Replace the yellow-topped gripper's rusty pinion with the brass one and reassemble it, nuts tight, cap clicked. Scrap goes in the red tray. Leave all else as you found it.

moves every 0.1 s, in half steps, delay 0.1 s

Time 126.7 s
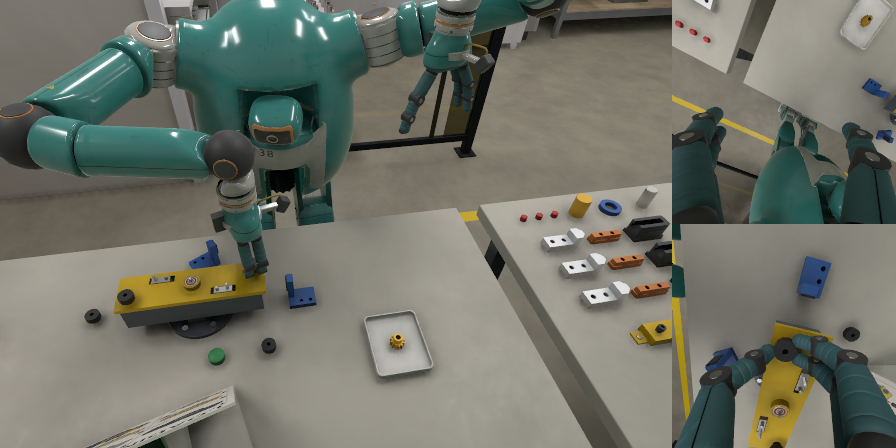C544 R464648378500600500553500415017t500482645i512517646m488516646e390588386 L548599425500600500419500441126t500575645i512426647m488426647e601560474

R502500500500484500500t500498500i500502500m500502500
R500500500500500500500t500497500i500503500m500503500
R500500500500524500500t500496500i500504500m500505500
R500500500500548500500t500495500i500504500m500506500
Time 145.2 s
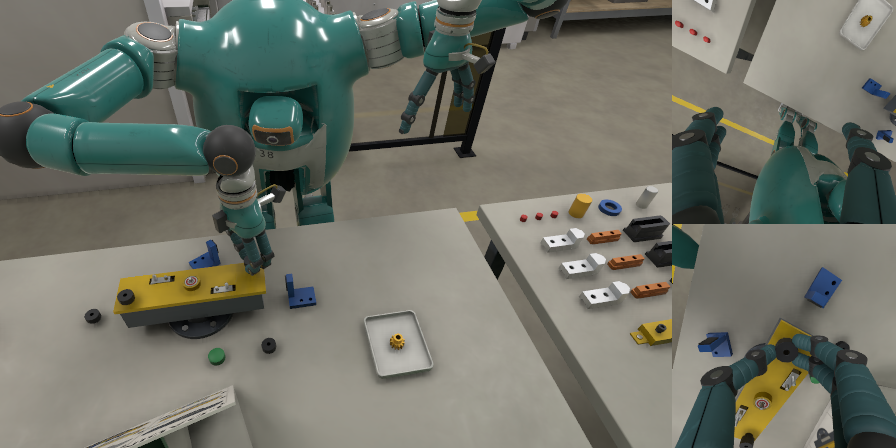C544 R464646378500600500567501426015t500484645i512517646m488516646e390587385 L548599425500600500419500441126t500575645i512426647m488426647e601561474

R507480508500526498500
R515482515498552498500
R522490523500578500500
R526494528500596500500e524486496
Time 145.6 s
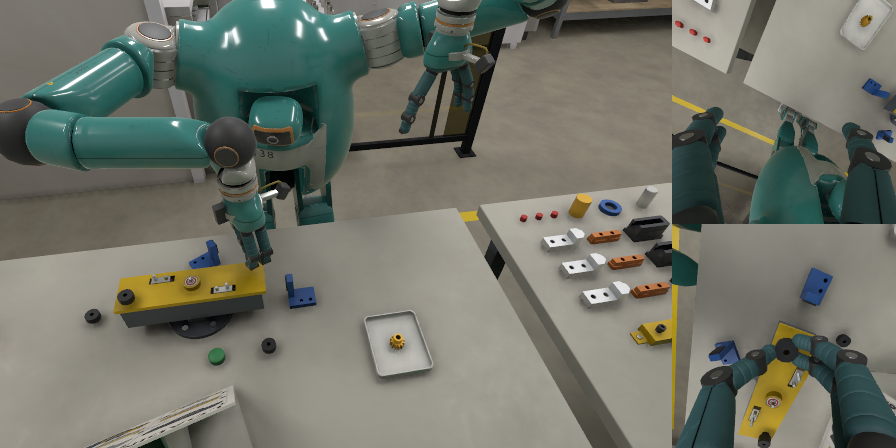C544 R466644379501600500550500414015t500484645i512517646m488516646e391586385 L548599425500600500419500441126t500575645i512426647m488426647e601561474

R528494530498606498500
R530494532498610498500
R530500534498610498500
R530510532498610500500
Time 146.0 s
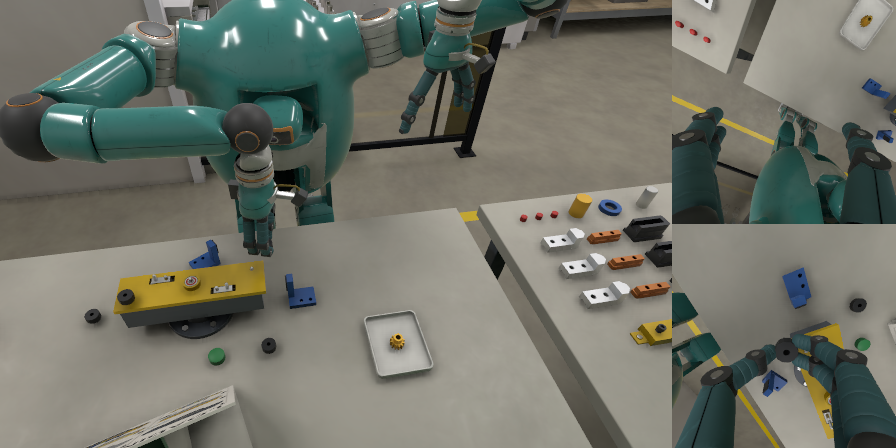C544 R472642386501600499477499403015t500484645i512517646m488516646e397584384 L548599425500600500419500441126t500575645i512426647m488426647e601561474

R530526530498608500500
R526554528500600500500
R522580525500586500500
R515592515498558500500
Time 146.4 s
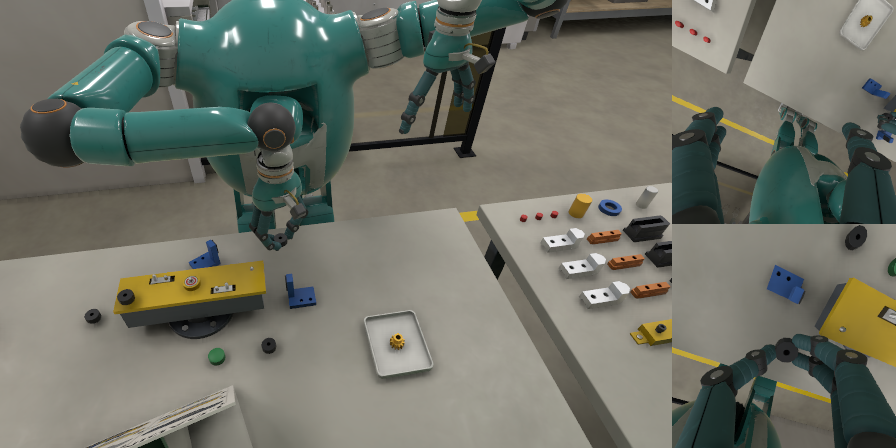C544 R478648392500600498415499447015t500484645i512517646m488516646e405586383 L548599425500600500419500441126t500575645i512426647m488426647e601561474

R509590507498532500500
R504572504500514498500
R502548502500504498500
R500524500
